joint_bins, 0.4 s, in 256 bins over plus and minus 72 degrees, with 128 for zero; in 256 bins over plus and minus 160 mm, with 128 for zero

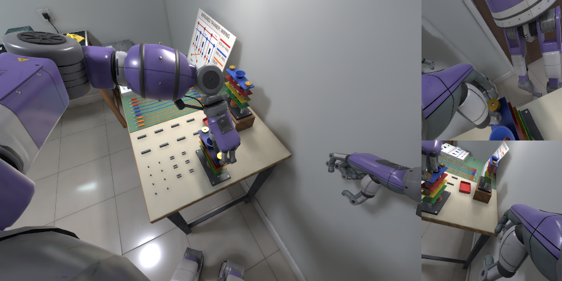R joints 26 93 -39 133 67 -32 28, 327 -247 202, -7 16 -98, 91 42 0, 30, tips 16 16 107, 16 78 108, 6 44 74, -10 40 66. L joints 93 37 -101 99 118 -65 -83, 346 58 170, 1 0 -100, 69 73 1, 25, tips 14 -26 124, 25 -66 125, 6 -66 125, -11 -43 56. Torso joints 522. Base. Camera 94 20 605, 56 16 -82, 27 -96 0

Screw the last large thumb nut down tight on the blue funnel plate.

128 128 128 128 128 128 128 80 128 128 128 128 128 128 128 128 128 128 128 128 141 144 108 156 89 175 216 65 128 128 128 128 128 128 128 128 128 128 128 128 127 128 128 128
